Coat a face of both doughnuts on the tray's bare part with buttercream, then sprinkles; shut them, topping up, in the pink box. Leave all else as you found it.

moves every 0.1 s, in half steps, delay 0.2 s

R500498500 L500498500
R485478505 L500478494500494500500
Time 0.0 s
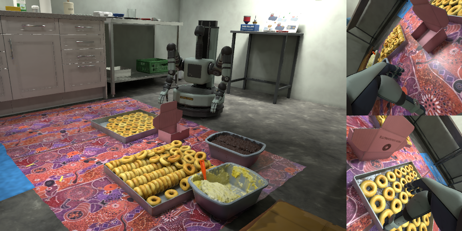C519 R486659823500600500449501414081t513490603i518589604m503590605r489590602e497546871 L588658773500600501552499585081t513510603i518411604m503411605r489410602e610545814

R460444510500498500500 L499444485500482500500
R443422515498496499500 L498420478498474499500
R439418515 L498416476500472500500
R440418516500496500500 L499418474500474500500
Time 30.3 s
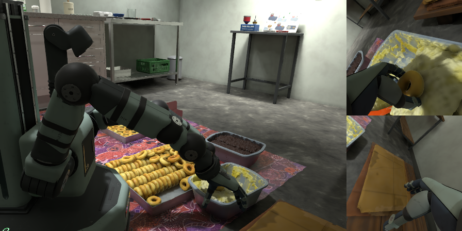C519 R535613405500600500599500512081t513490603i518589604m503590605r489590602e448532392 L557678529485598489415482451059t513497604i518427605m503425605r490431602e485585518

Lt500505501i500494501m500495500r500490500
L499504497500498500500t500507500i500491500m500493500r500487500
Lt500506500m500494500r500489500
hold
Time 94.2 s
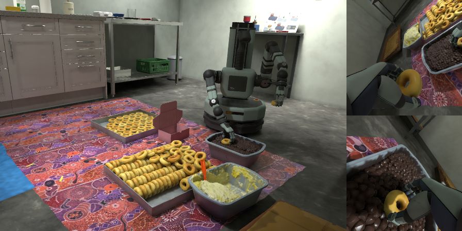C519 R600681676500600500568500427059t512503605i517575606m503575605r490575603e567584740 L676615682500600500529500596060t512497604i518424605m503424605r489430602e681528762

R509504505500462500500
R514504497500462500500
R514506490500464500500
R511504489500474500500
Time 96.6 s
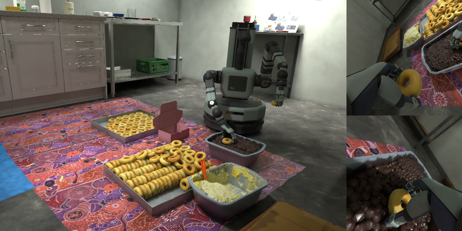C519 R601682676500600500582501442076t513495605i518584606m503584605r490584603e567588739 L676615682500600500529500596060t512497604i518424605m503424605r489430602e681528762

hold
hold
hold
hold
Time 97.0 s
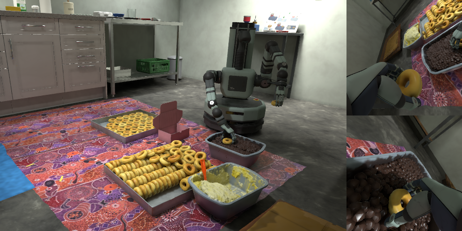C519 R601682676500600500582501442076t513495605i518584606m503584605r490584603e567588739 L676615682500600500529500596060t512497604i518424605m503424605r489430602e681528762

hold
hold
hold
R500490500t500498500i500502500m500502500r500502500 L485512494483504500500
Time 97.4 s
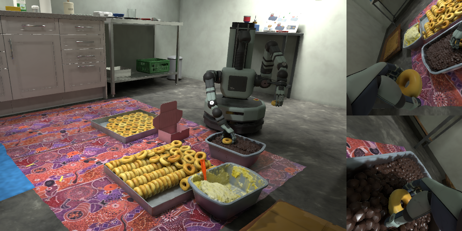C519 R601682676500600500582501442076t513495605i518584606m503584605r490584603e567588739 L676615682500600500529500596060t512497604i518424605m503424605r489430602e681528762

R500478500r500503500 L471526487468506499500
R500472500t500496499i500504499m500504500r500504500 L465532485462508498500
R500470500t500498500i500502500m500502500r500502500 L465534485460508498500
R500460500t500497499i500502499m500503500r500503499 L465534485460508500500
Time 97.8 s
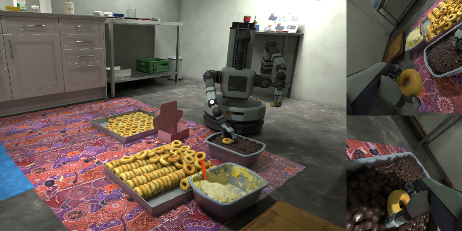C519 R601681676500600500582501442078t513494604i518585606m503585605r490585603e567586739 L674617680500600492531507595060t512497604i518424605m503424605r489430602e679529761

R498446499t500499500i500501500m500501500r500501499 L466534483460508500500
R495442502499502497500t500499500i500502500m500502500r500502500e483456517 L466532483461508500500
R487446506500506494500t500499500r500501500e476460519 L466534483462506498500
R479452511501508492500 L464536482462506498500
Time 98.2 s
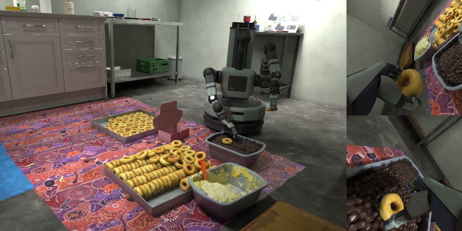C519 R601671676499600500582500442081t513491604i518588605m503589605r489589602e567579741 L666625675500592461538536585060t512497604i518424605m503424605r489430602e675533753

R471456515500512489500 L460540481466506500500
R465460519501514487500 L453550476474502501500
R462462520501516487500 L443558474481498504500
R462462520499516487500 L435564473489496507500
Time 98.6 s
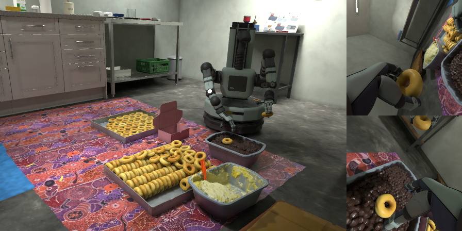C519 R597661678505600500578496437081t513490603i518587605m503590605r489590602e561570746 L658632670498579438542557571060t512497604i518424605m503424605r489430602e670544741

R462462520499516485500 L432566472498492506500
R462462522501516485500 L439560475509488505500
R462462522501516485500 L450552479518488505500
R461462519499516487500 L459544484524488505500
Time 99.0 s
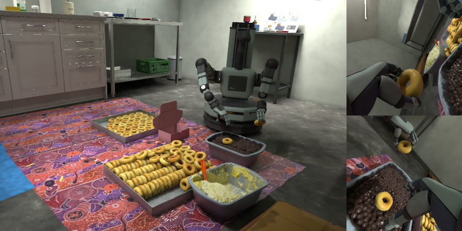C519 R589652682515599498569488429081t513490603i518587605m503590605r489590602e552564753 L645646664497573432539564567060t512497604i518424605m503424605r489430602e676560726

R461464519499516487500 L466538489530486505500
R462462522499516487500 L471532491535484505500
R462462522501516485500 L473530492537486503500
R462462520501516485500 L473532492537486503500
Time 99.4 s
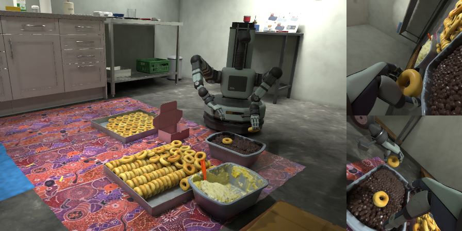C519 R582645686523597496560482422081t513490603i518587605m503590605r489590602e543560761 L636655661500582442531555578060t512497604i518424605m503424605r489430602e680572720

R462464520501516485500 L473532492536486505500
R462464522499516487500 L473532492536484505500
R462462522499516487500 L473532492536484505500
R462464522501514487500 L473534492535486505500
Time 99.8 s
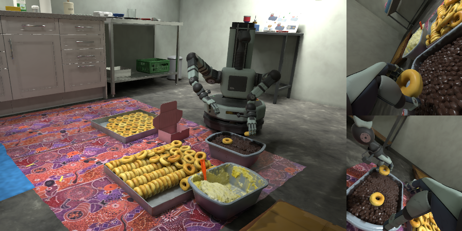C519 R574636691533594492546477414081t513490603i518587605m503590605r489590602e536557771 L630663660502595470518529594060t512497604i518424605m503424605r489430602e677577718

R460464521501514485500 L478540491531488503500
R460464521499516485500 L487556495523492502500
R462462520499518487500 L494568500512496502500
R464462521501516487500 L497560501
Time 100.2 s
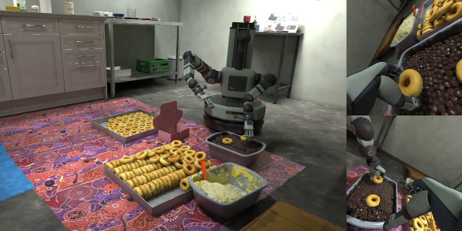C519 R566627695541590488534472410081t513490603i518587605m503590605r489590602e530555781 L624671659501600495507505600060t512497604i518424605m503424605r489430602e671585718

R465466519501514487500 L498542499i499501500
R478480513499508491500 L501522498498500499500t500501500i499499500m500498500r500497501
L500508500t500505500i500495500m500495500r500491501
Lt500507500i500493500m500492500r500488500
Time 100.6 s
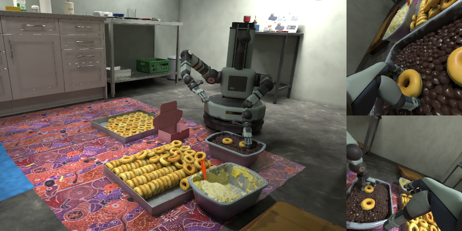C519 R558619699548586482520469407081t513490603i518587605m503590605r489590602e526554792 L623683659500600501505500600060t512497604i518424605m503424605r489430602e667594718

Lt501506500i500494500r500489499
Lt501505500r500492499
Li500498500r500497500
hold
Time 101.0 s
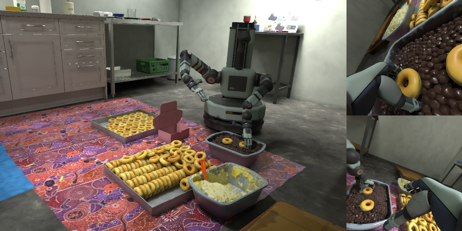C519 R557618700549585481518469407081t513490603i518587605m503590605r489590602e525555794 L623684659500600500505500600074t512504604i518417605m503418605r489419602e667594718

hold
Li500501500
hold
Lt500499500
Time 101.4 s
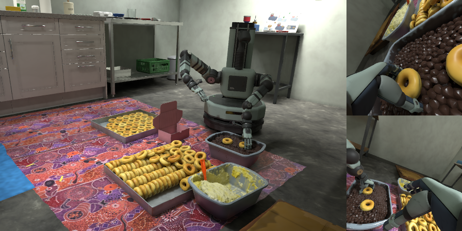C519 R557618700549585481518469407081t513490603i518587605m503590605r489590602e525555794 L623684659500600500505500600078t513507604i518415605m503417605r489416602e667594718

hold
Lt500498501
hold
hold
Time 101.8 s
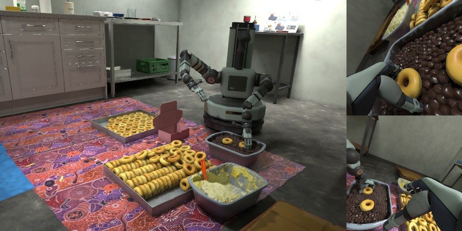C519 R557618700549585481518469407081t513490603i518587605m503590605r489590602e525555794 L623684659500600500505500600077t513506604i517417605m503417605r489416602e667594718

L499500502t500498500
hold
hold
hold
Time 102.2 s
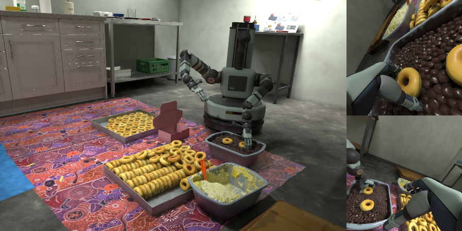C519 R557618700549585481518469407081t513490603i518587605m503590605r489590602e525555794 L623684659500600500505500600076t513505605i517417605m503417605r489416602e667594718

hold
hold
hold
hold
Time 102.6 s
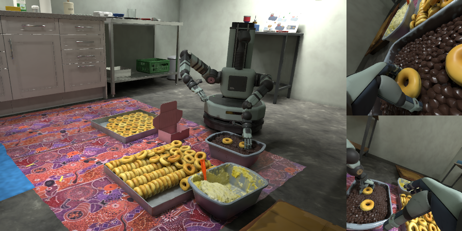C519 R557618700549585481518469407081t513490603i518587605m503590605r489590602e525555794 L623684659500600500505500600075t513504605i517416605m503417605r489416602e667594718

Lt500501500
hold
hold
hold
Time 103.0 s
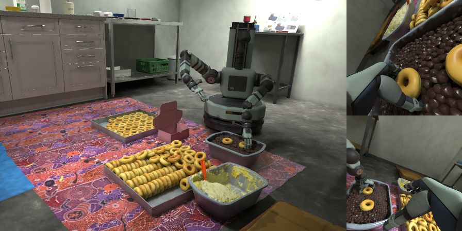C519 R557618700549585481518469407081t513490603i518587605m503590605r489590602e525555794 L623684659500600500505500600076t512505604i517416605m503417605r489416602e667594718

hold
hold
Lt501499500
hold
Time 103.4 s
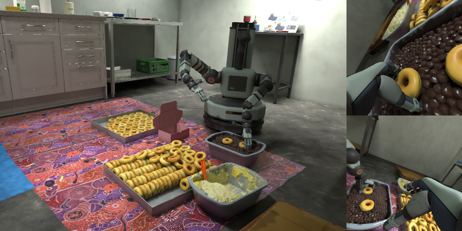C519 R557618700549585481518469407081t513490603i518587605m503590605r489590602e525555794 L623684659500600500505500600077t512506604i517416605m503417605r489416602e667594718

hold
L496484500
L493468502t500498500i500502500m500501500r500501500
L496472500t500494500i500505500m500505500r500504500
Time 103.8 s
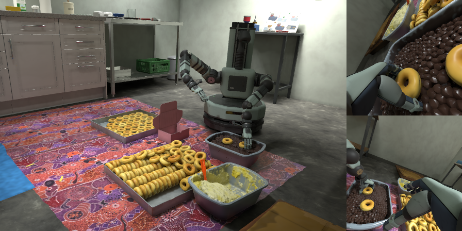C519 R557618700549585481518469407081t513490603i518587605m503590605r489590602e525555794 L623684659500600500505500600076t513505604i517416605m503417605r489416602e667594718

Li500505500
Lt499495500i500505500m500505500r500505500
Lt499499500i500501500m500501500r500505500
Lt500495500i500503500m500501500r500507500
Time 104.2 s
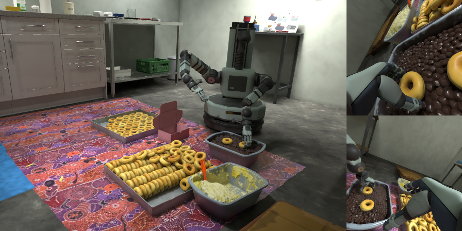C519 R557618700549585481518469407081t513490603i518587605m503590605r489590602e525555794 L623679659500600500505500600067t513500605i517421605m503420605r489419602e668591718

L500502500500498500500t500495500m500501500r500506500
L500504500500488500500
L499508497500478500500t500496500i500503500m500503500r500503500
L503508497500472500500t500496500
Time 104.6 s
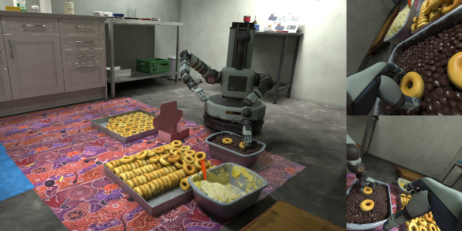C519 R557618700549585481518469407081t513490603i518587605m503590605r489590602e525555794 L623679659500600500505500600061t513496604i517424605m503422605r489426602e667591718

L507508498501474498500r500502500
L507504505501484498500t500497500m500502500r500502500
L501504513500496500500t500498500i500502500m500502500r500502500
L497504514500510500500r500502500
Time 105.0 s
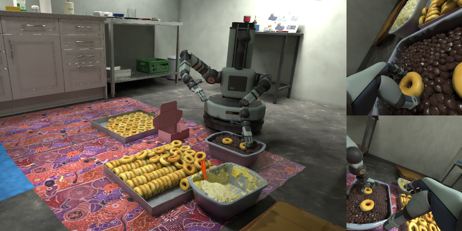C519 R557618700549585481518469407081t513490603i518587605m503590605r489590602e525555794 L623680658500600500487500599057t513494604i517425605m503424605r490429602e662595719

L492504510500522500500t500499500
L491504501500532500500
L491504495500536500500
L494506487500538500500e531498492
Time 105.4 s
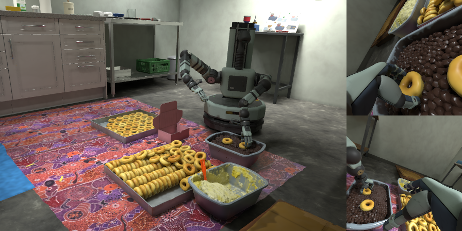C519 R557618700549585481518469407081t513490603i518587605m503590605r489590602e525555794 L623681661500600500492500600056t513494604i517426605m503425605r490430602e664593719

L497504484500536500500e529502492
Re497504503 L504506484500526500500e524504494
L509504488500514500500i500501500
L509504499500496500500
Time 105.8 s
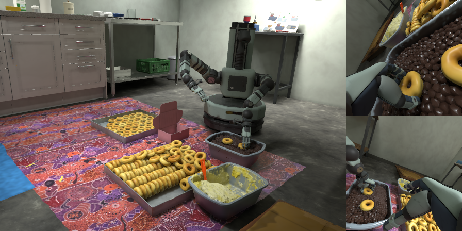C519 R557618700549585481518469407081t513490603i518587605m503590605r489590602e525555794 L621681659500600500519500598057t513495604i517426605m503425605r490431602e670592717

L506502507500482500500
L500504511500474500500r500501500
L496504509502470501500t500499500
L498504506500480500500t500501501i500498501m500499500r500497500
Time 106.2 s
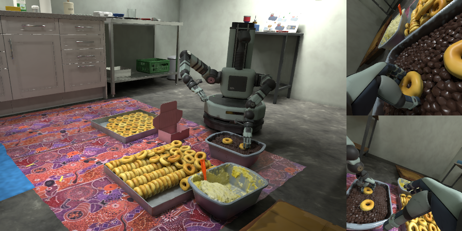C519 R557618700549585481518469407081t513490603i518587605m503590605r489590602e525555794 L623681658500600500521500598057t513495604i517426605m503425605r490431602e671592717

L499504504500492500500t500506501i500494501m500495500r500490500
Lt500509500i500491500m500492500r500487500
Lm500493500r500489500
hold
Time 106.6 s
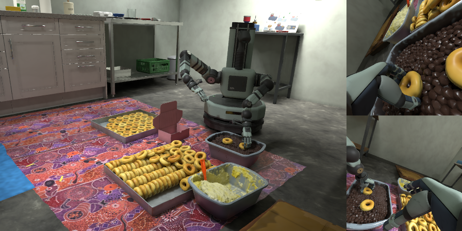C519 R557618700549585481518469407081t513490603i518587605m503590605r489590602e525555794 L623682659500600500506500600062t512497605i517423606m503423605r489427602e668593718

L500498500
L500488500t500501500
L498480499500506500500
L499486497500544500500
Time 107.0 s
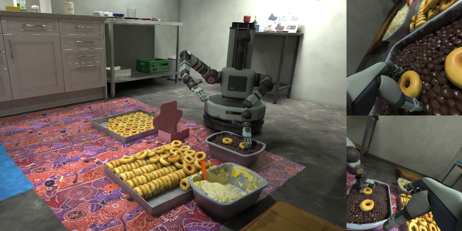C519 R557618700549585481518469407081t513490603i518587605m503590605r489590602e525555794 L622682659500600500506500600075t513504604i517417605m503416605r489417602e668593718

L501496498501586498500r500499500
L501498498498606499500
L500498500497612501500
L500500500499612502500
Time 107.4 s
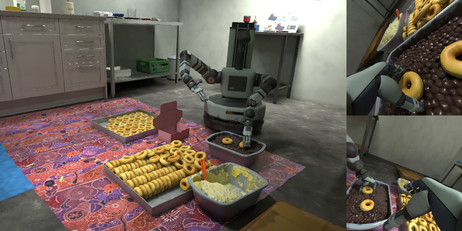C519 R557618700549585481518469407081t513490603i518587605m503590605r489590602e525555794 L622679659500600501536499593076t512505605i517417605m503416605r489416602e674589716

L502500501500606500500
L502500501498568499500
L502500501500526500500
L500500500
